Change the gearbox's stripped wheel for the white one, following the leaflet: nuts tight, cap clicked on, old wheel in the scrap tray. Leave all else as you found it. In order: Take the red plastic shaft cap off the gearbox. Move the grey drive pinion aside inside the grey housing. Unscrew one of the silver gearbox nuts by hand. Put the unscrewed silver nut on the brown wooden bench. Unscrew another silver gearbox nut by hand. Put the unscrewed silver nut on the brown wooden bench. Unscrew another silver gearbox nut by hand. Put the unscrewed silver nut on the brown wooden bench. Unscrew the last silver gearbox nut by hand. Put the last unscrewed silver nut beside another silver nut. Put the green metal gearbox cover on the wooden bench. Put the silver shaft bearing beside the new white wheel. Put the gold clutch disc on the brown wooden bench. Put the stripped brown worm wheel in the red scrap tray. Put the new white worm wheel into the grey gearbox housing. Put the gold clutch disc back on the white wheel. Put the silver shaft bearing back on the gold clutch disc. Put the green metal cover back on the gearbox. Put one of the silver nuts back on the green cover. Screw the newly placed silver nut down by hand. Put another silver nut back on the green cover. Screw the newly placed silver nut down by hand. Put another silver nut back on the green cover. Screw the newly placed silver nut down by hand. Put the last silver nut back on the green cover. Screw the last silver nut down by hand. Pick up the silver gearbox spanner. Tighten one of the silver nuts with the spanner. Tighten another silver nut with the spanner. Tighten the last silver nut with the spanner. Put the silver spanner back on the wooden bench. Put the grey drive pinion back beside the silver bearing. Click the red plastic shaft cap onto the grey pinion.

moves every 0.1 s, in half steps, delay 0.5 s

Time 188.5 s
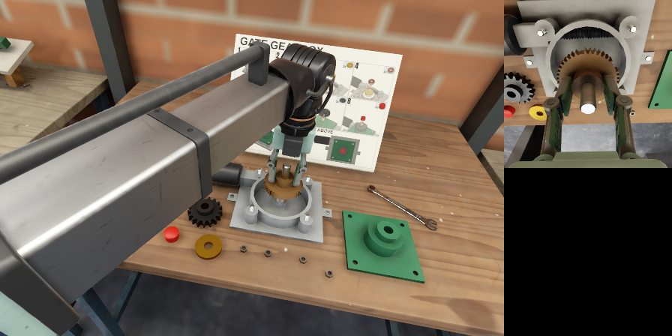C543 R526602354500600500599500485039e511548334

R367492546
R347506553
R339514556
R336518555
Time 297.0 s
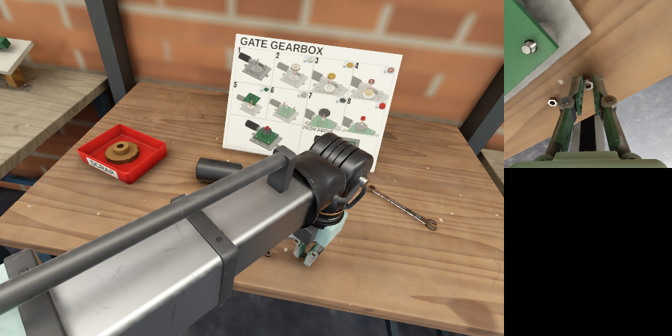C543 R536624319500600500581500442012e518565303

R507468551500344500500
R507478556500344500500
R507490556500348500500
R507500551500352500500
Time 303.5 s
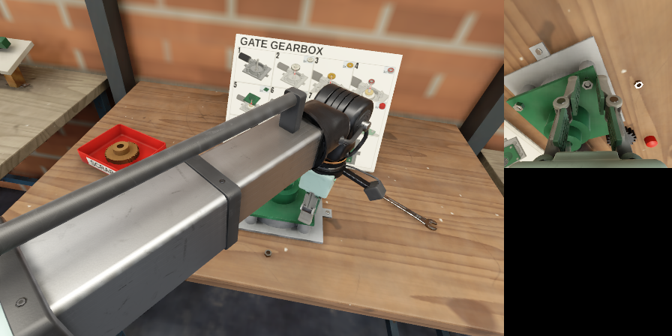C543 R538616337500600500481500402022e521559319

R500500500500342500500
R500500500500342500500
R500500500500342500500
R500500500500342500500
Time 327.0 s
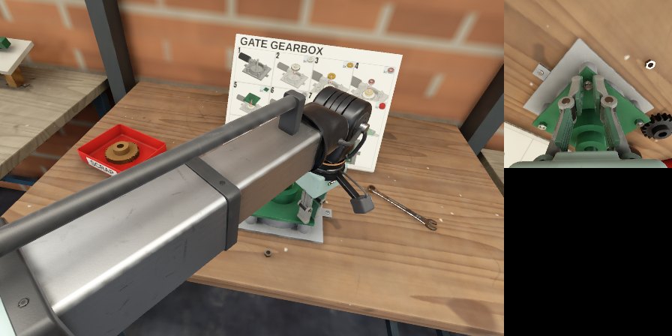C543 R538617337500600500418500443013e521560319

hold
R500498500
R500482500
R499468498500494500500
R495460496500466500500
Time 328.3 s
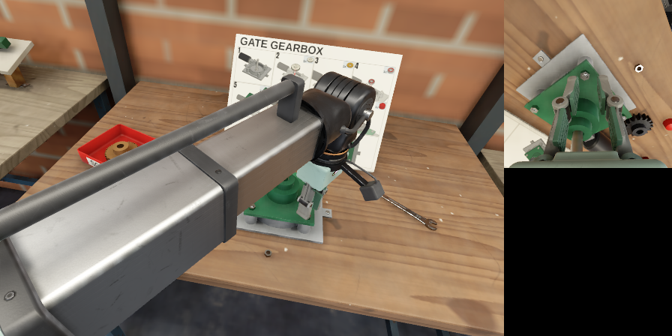C543 R535611335500600500451500413024e518554317

R451544461500356500500
R466540472500368500500
R479536483500386500500
R490522492500422500500
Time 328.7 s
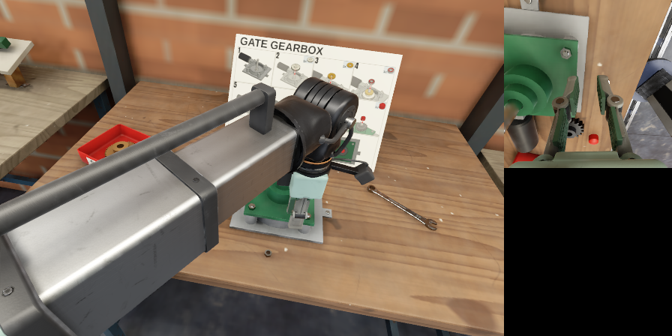C543 R525613327500600500530500405024e508556309

R496512498500456500500
hold
hold
hold
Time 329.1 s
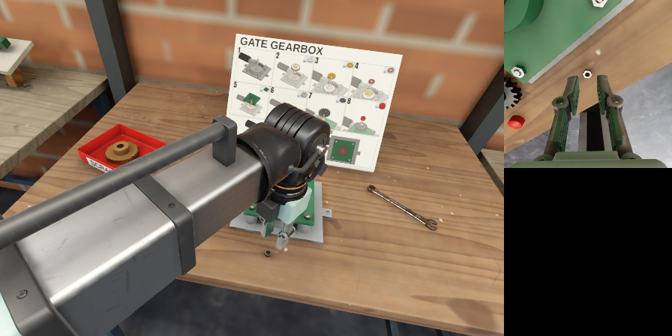C543 R519619322500600500583500444024e502562304

hold
R500514500
R500528500500498500500
R500538500
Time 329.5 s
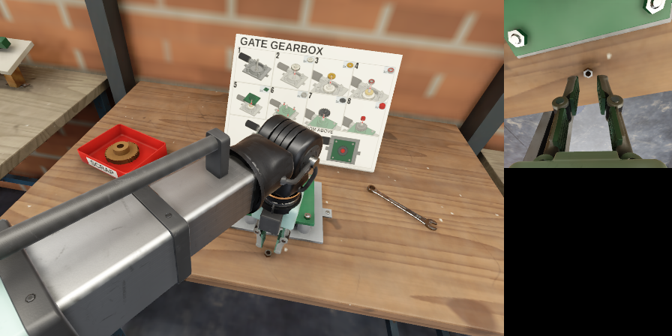C543 R518621322500600500595500468024e501563303

R500538500
R502528499
R500520500
hold
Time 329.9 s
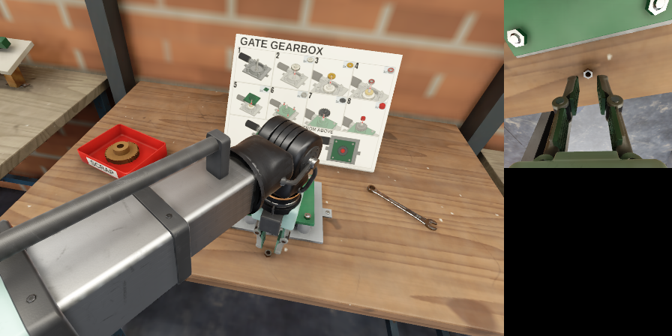C543 R518623322500600500595500469024e502564303

R500506500500500500476
hold
hold
hold
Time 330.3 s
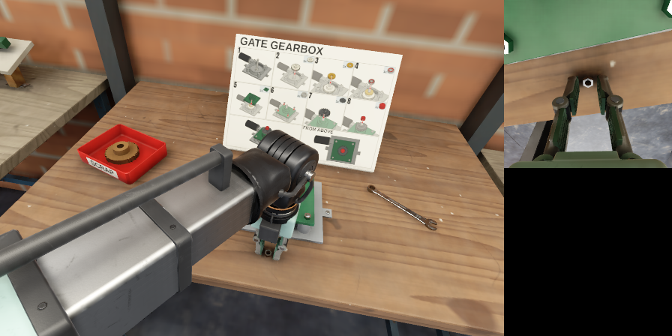C543 R518629322500600500595500469024e502569303

hold
hold
R500498500
R500488500
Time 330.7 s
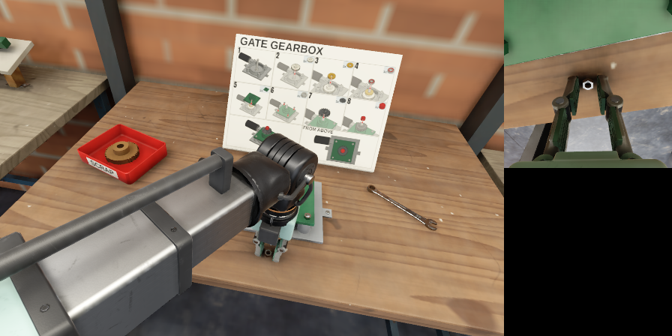C543 R518629322500600500595500469013e502569303

R500474500500496500500
R499452503500476500500
R498432508500450500500
R497404527500422500500
R494382548500398500500
R493376573500378500500
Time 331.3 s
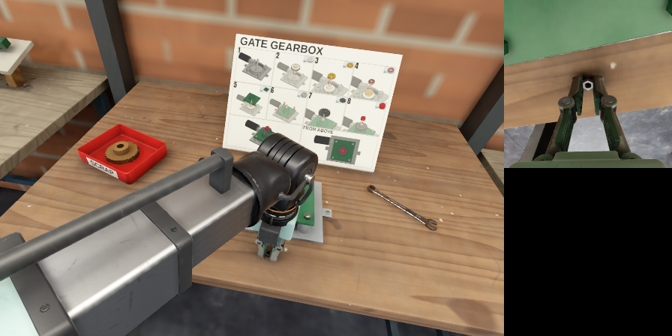C543 R519628322500600500595500470012e502568303

R490382595498364501500
R488402616498354501500
R484428635500348500500
R484466645500348500500
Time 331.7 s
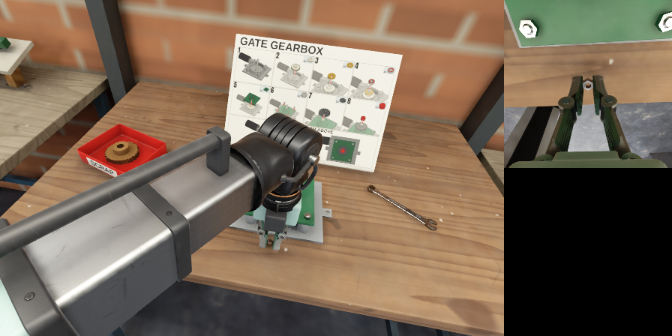C543 R518614325500600500600500505012e501557306

R483506648500350500500
R485550637500358500500
R486582617501368502500
R490592580501388502500
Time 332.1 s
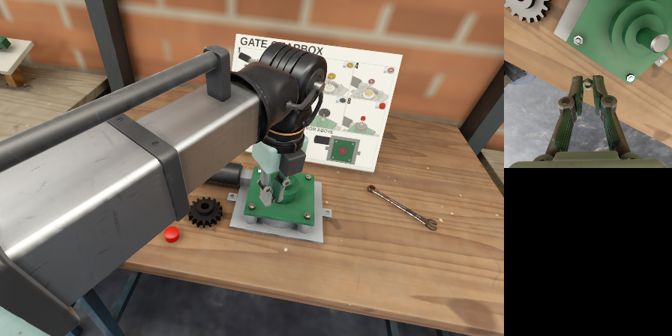C543 R516597342500600500568500573012e501542322

R494584548503408501500
R498556521502440499500
R500530507502466499500
hold
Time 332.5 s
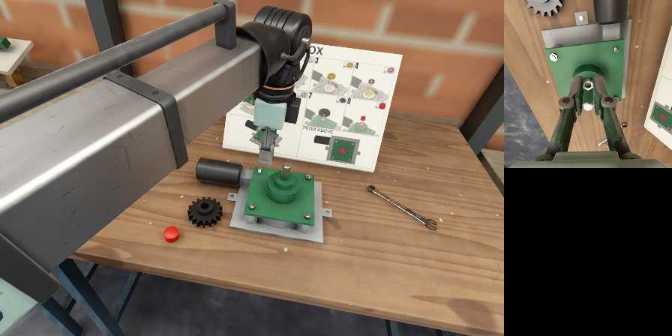C543 R515600362500600499504501600012e501546343

R500504500500496500500
hold
hold
R500508500
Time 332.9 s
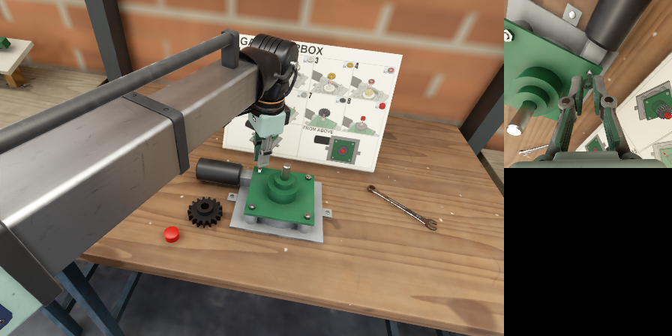C543 R514612370500600500457500590012e501555349

R500516500
R500520500
R500518500500508500500
R500512500500550500500
R500506500500598500500
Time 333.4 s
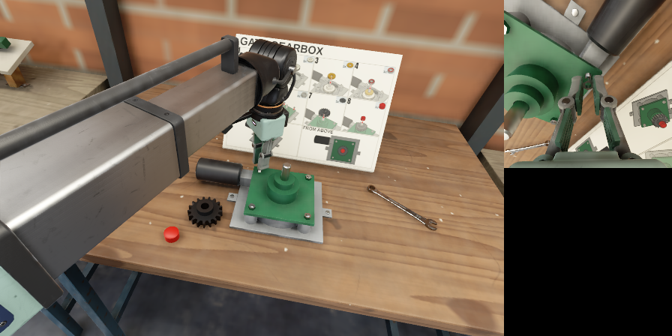C543 R514613370500600500454500589012e501556349

R500502500500636500500
R500502500500652500500
R500502500500658500500
R499502498500660500500
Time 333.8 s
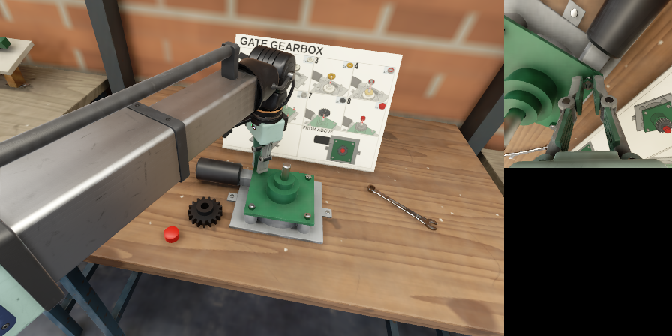C543 R514616370500600500460500592013e501559349

R499502498500662500500
R499502498500662500500
R499502498500662500500
R499502498500662500500
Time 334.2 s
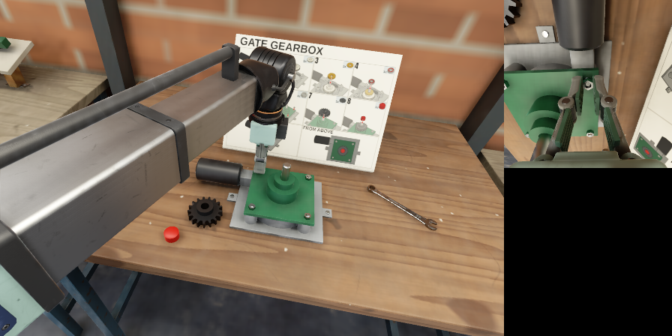C543 R514616370500600500546500589012e501559349

R499500498500662500500
R499500498500662500500
R499500498500662500500
R499500498500662500500
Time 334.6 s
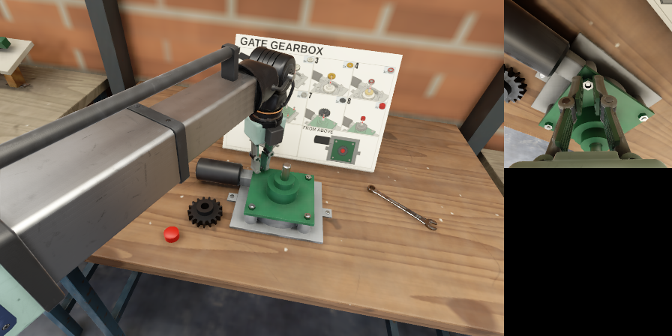C543 R514616370500600500595500531012e501559349

R499500498501662502500
R499500498501662502500
R499500498500662500500
R499500498500662500500
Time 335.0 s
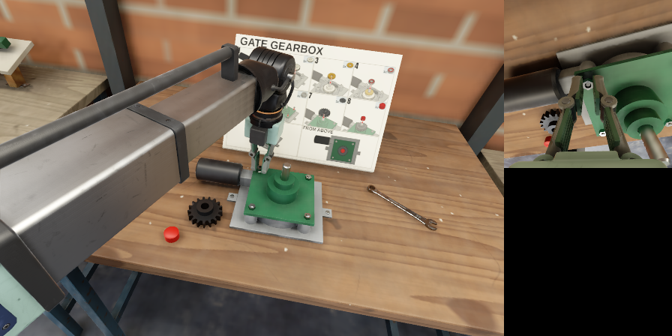C543 R514616370500600500577500436012e500559349

R499500498500662500500
R499500498500662500500
R500500500500662500500
R500500500500662500500
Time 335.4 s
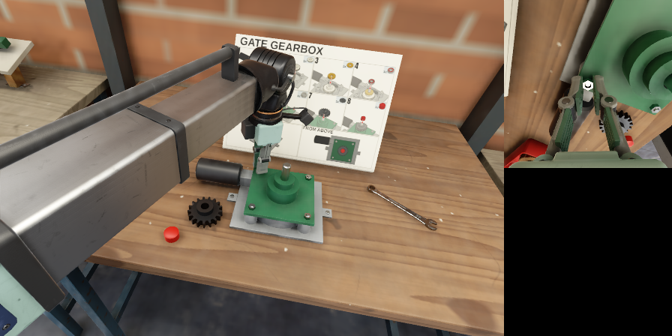C543 R514616370500600500510500400012e501559349

R500500500500662500500
R500500500500654500500
R500500500500612500500
R500500500500564500500
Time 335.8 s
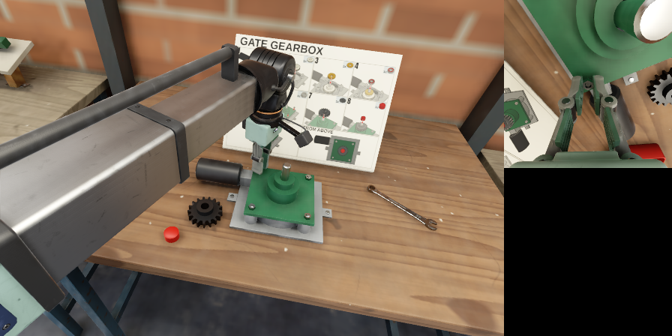C543 R514616370500600500421500438012e501559349

hold
hold
hold
hold
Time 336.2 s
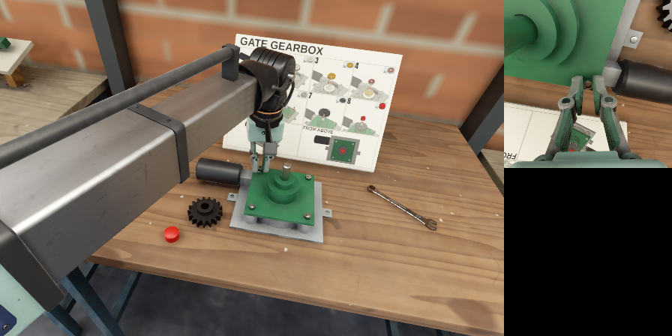C543 R514616370500600500400500505012e501559349

R500500500500500500510
R500500500500500500509
hold
hold
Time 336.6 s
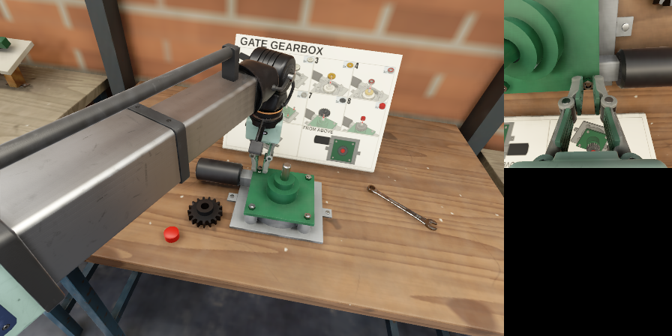C543 R514616370500600500401500517012e501559349

hold
hold
R500500500500474500500
R500500500500428500500
R500500500500384500500
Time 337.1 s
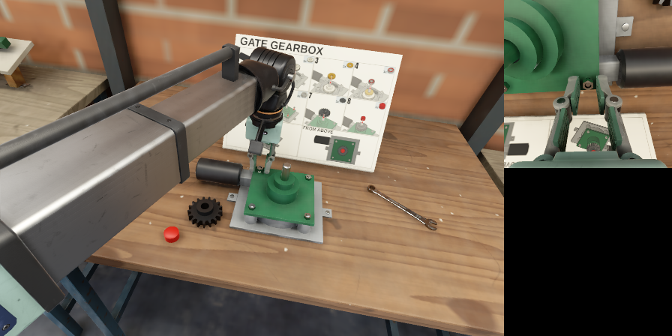C543 R514616370500600500401500517022e501559349

R500500500500358500500
R500500500500348500500
R500500500500344500500
R500500500500342500500
R500500500500342500500
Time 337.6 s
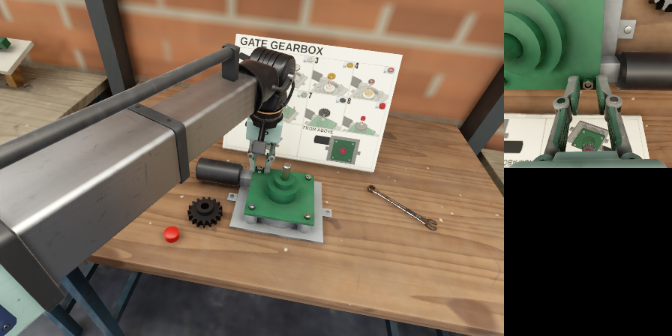C543 R514616370500600500400500496022e501559349

R500500500500342500500
R500500500500342500500
R500500500500342500500
R500500500498342501500
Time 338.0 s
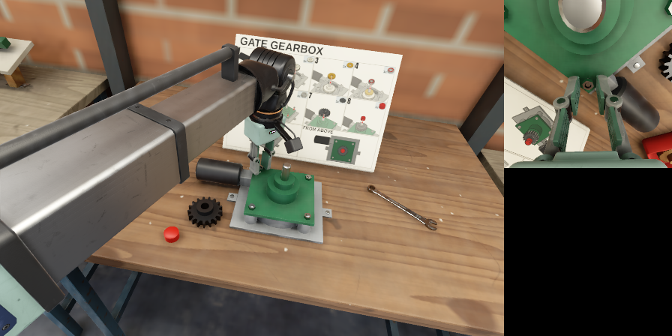C543 R514616370500600500435500424022e501559349

R500500500498342501500
R500500500500342500500
R500500500500342500500
R500500500500342500500
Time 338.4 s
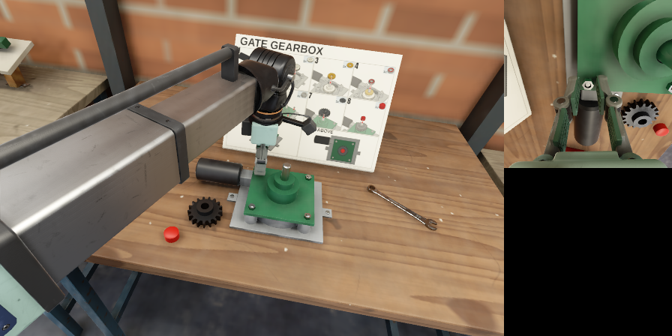C543 R514616370500600500517500401022e501559349

R500500500500342500500
R500500500500342500500
R500500500500342500500
R500500500500342500500
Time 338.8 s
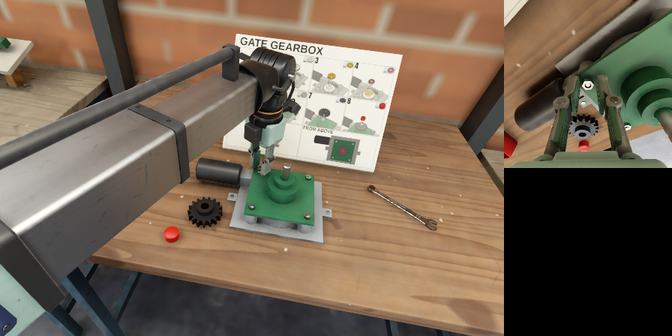C543 R514616370500600500586500450022e501559349

R500500500500342500500
R500500500500342500500
R500500500500342500500
R500500500500342500500
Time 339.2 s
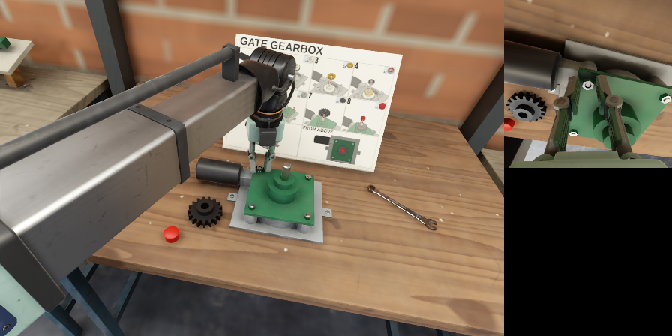C543 R514616370500600500590500544022e501559349

R500500500500368500479
R500500500500414500500
hold
R500500500500484500500
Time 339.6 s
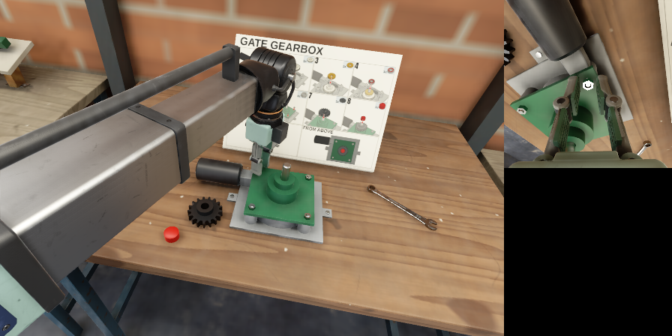C543 R514616370500600500535500594022e501559349

hold
hold
R500500500500526500500
R500500500500572500500
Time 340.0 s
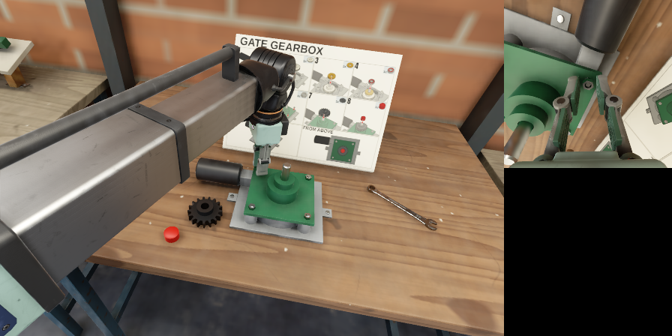C543 R514616370500600500469500595014e501559349

R500500500500616500500
R500500500500644500500
R500500500500654500500
R500500500500656500500
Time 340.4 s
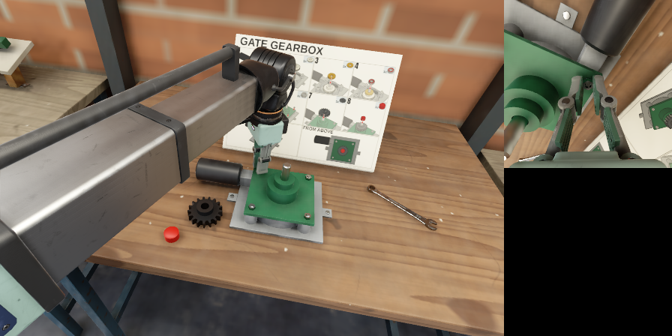C543 R514616370500600500465500594012e501559349

R500500500500658500500
R500500500500658500500
R500500500500658500500
R500500500500658500500
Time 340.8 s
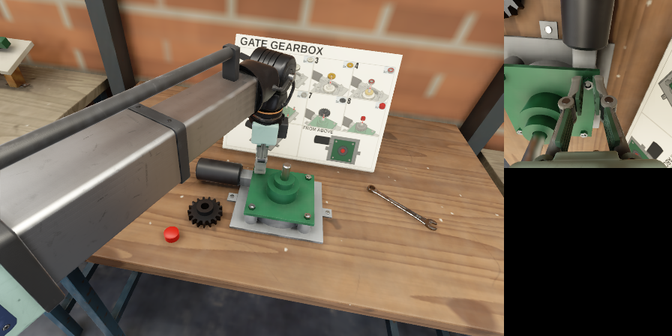C543 R514616370500600500525500597012e501559349

R500500500500658500500
R500500500500658500500
R500500500500658500500
R500500500500658500500
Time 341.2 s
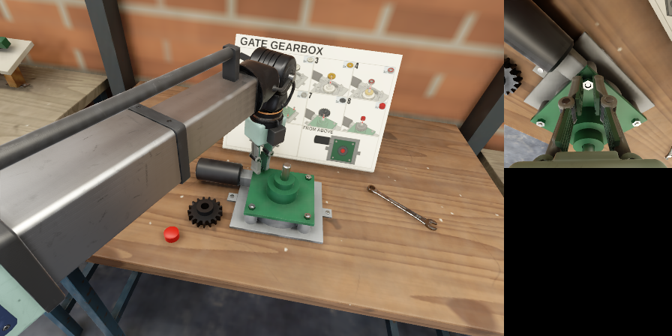C543 R514616370500600500590500543012e501559349

R500500500500658500500
R500500500500658500500
R500500500500658500500
R500500500500658500500
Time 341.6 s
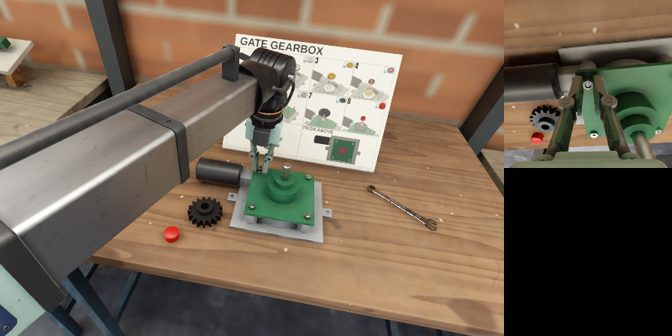C543 R514616370500600500586500449012e501559349

R500500500500658500500
R500500500500658500500
R500500500500658500500
R500500500500658500500
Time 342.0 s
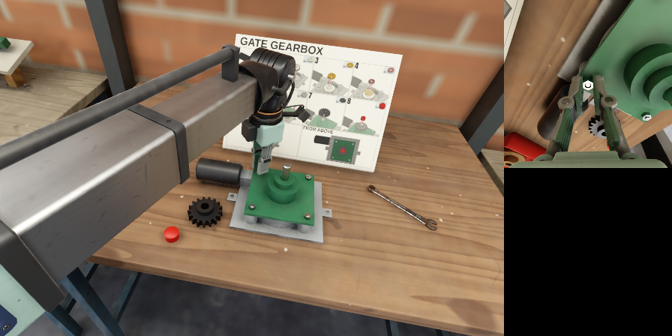C543 R514617370500600500516500401012e501559349

R500500500500658500500
R500500500500658500500
R500500500500632500500
R500500500500586500500
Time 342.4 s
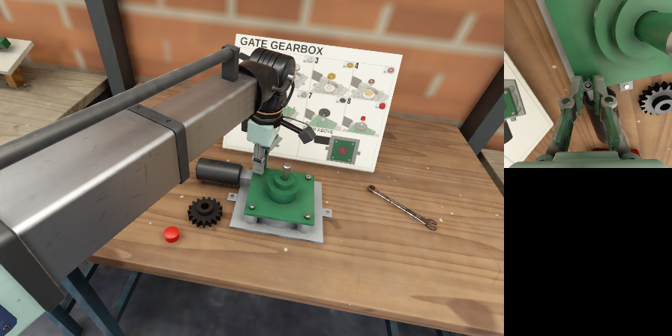C543 R514617370500600500444500417012e501559349

R500500500500542500510
R500500500500516500509
hold
hold
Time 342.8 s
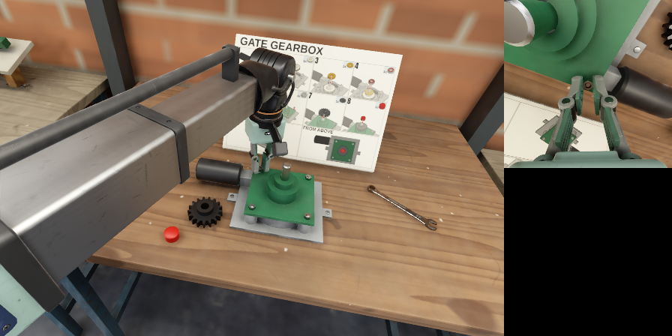C543 R514617370500600500401500489012e501559349

R500500500500474500500
R500500500500428500500
R500500500500384500500
R500500500500356500500
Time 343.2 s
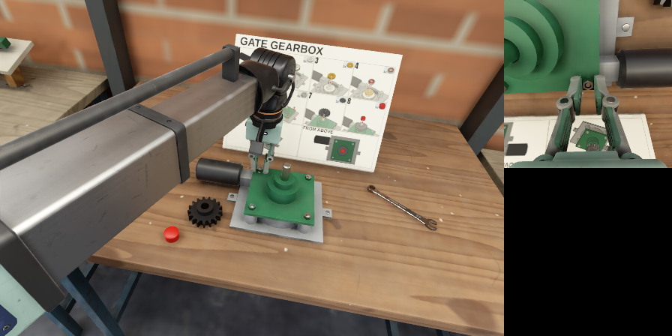C543 R514617370500600500401500517023e501559349

R500500500500346500500
R500500500500344500500
R500500500500342500500
R500500500500342500500
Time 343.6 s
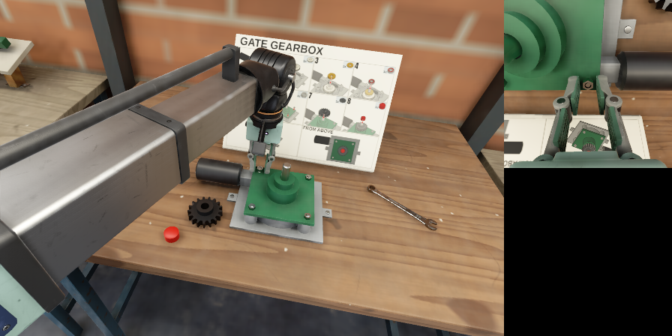C543 R514617370500600500401500487022e501559349

R500500500500342500500
R500500500500342500500
R500500500500342500500
R500500500500342500500
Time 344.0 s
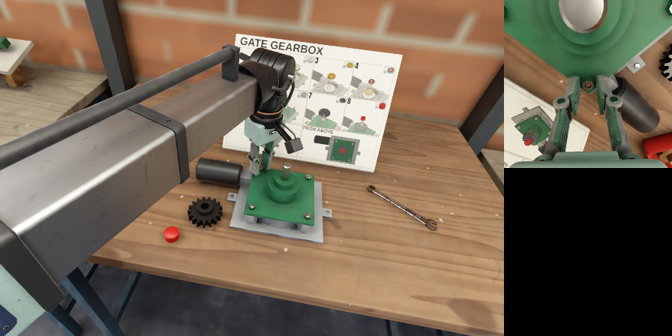C543 R514617370500600500444500417022e501559349

R500500500500342500500
R500500500500342500500
R500500500500342500500
R500500500500342500500
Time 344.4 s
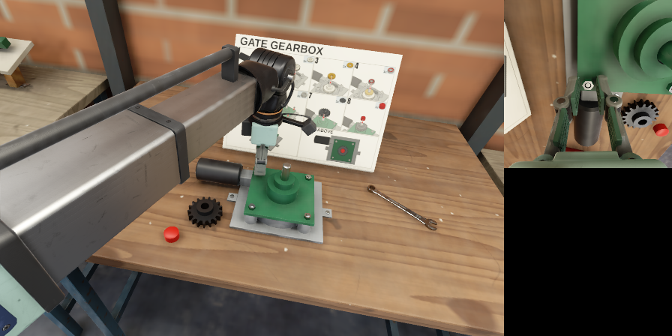C543 R514617370500600500517500401022e501559349

R500500500500342500500
R500500500500342500500
R500500500500342500500
R500500500499342498500
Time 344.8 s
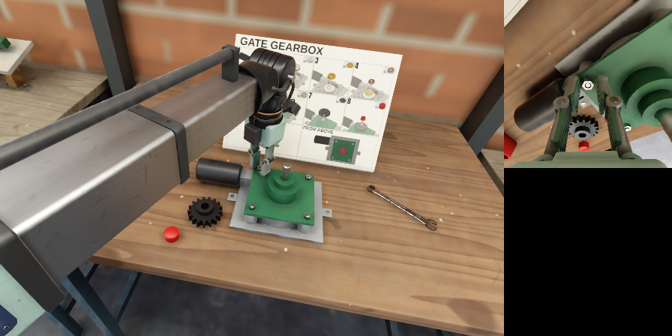C543 R514617370500600500586500450022e501559349

R500500500500342500500
R500500500500342500500
R500500500500342500500
R500500500500342500500
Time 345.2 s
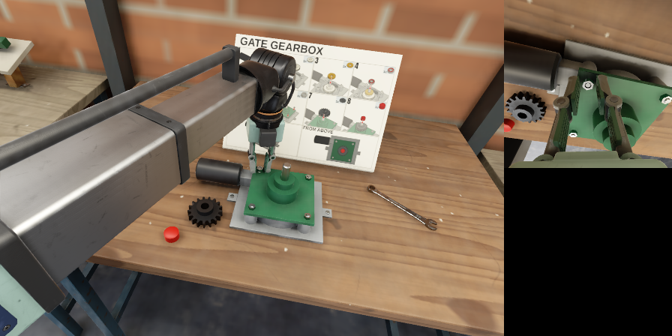C543 R514617370500600500590500544022e501559349

R500500500500368500500
R500500500500414500500
hold
hold
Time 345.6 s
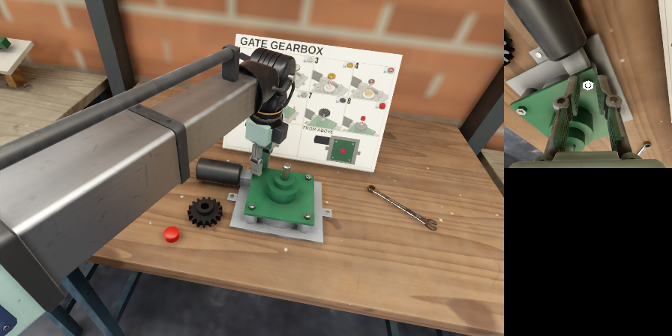C543 R514617370500600500524500597022e501559349

hold
hold
R500500500500500500479
hold
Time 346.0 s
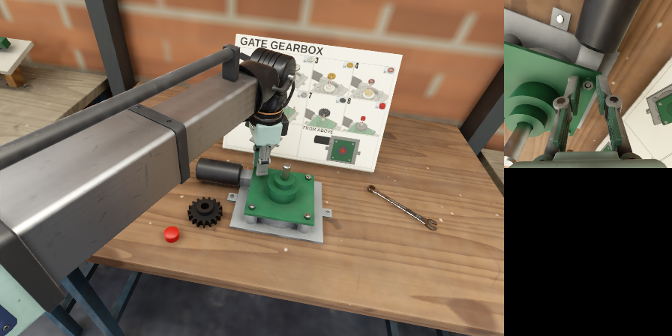C543 R514617370500600500469500595022e501559349

hold
hold
hold
hold
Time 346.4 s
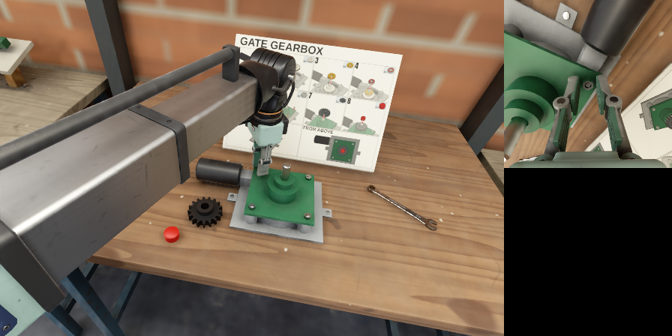C543 R514617370500600500466500594022e501559349

R500500500500508500500
R500500500500548500500
R500500500500594500500
R500500500500632500500
R500500500500650500500
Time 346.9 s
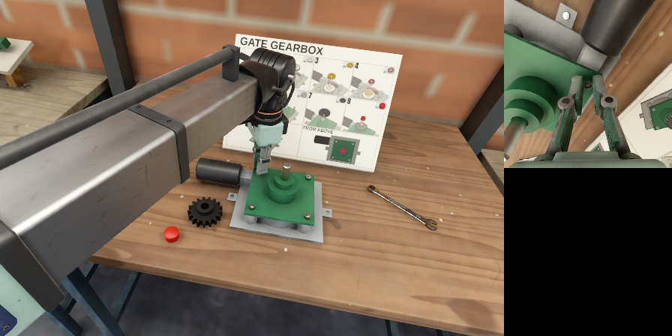C543 R514617370500600500465500594013e501559349

R500500500500656500500
R500500500500658500500
R500500500500658500500
R500500500500658500500
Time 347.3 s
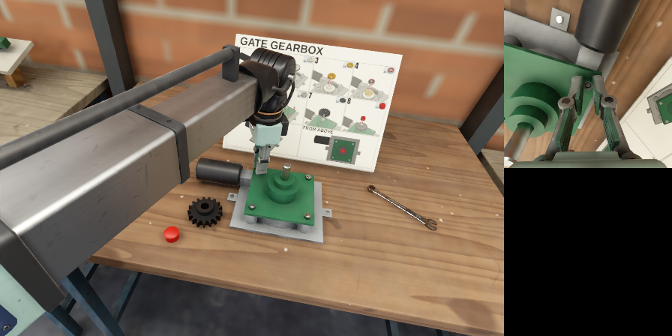C543 R514617370500600500495500600012e501559349

R500500500500658500500
R500500500500658500500
R500500500500658500500
R500500500500658500500
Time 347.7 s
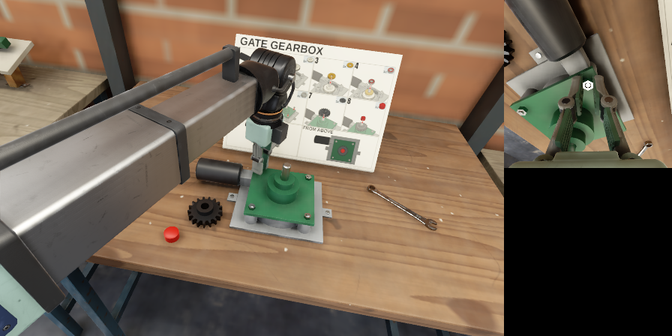C543 R514617370500600500572500570012e501559349

R500500500500658500500
R500500500500658500500
R500500500500658500500
R500500500500658500500
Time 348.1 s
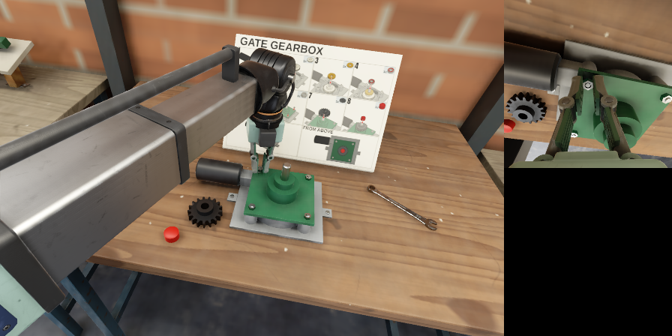C543 R514617370500600500598500479012e501559349

R500500500500658500500
R500500500500658500500
R500500500500658500500
R500500500500658500500
